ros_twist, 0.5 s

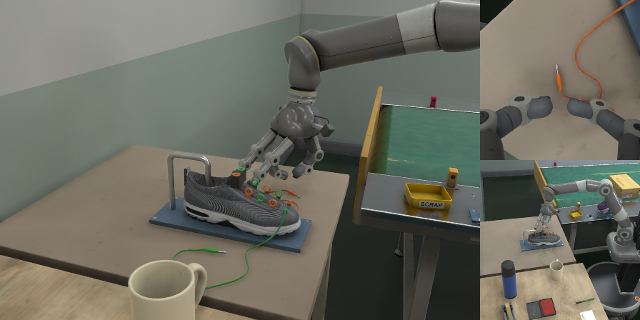R 671 -84 39, 5 10 -99, 45 89 11, 16, tips 0 -21 157, 30 125 157, 0 19 160, -30 125 157. Camera 279 761 452, 49 -79 -37, -85 -53 1

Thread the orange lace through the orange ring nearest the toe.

twist: {linear: {x: -0.004, y: 0.006, z: -0.024}, angular: {x: 0.00, y: 0.00, z: 0.03}}
gripper: {position: 0.010}
thumb: {thumb_x: 0.000, thumb_y: 0.004, thumb_z: 0.000}
index: {index_x: 0.000, index_y: -0.002, index_z: 0.002}
middle: {middle_x: 0.000, middle_y: -0.005, middle_z: -0.002}
ring: {ring_x: 0.000, ring_y: -0.002, ring_z: 0.002}
